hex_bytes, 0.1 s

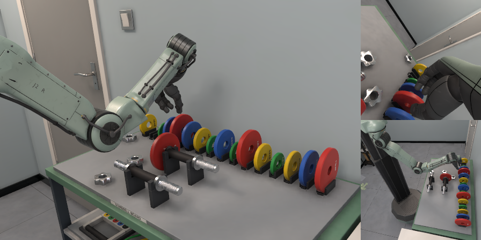R -55 364 1171, 24 93 27, -72 -1 69, 31, tips 20 31 149, 31 81 150, 8 81 150, -13 48 79. Base. Camera 554, -3 33 94, 100 8 0

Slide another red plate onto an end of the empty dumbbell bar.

75087A88280A7EF801BB7800800800800800800800800800800800800800800800
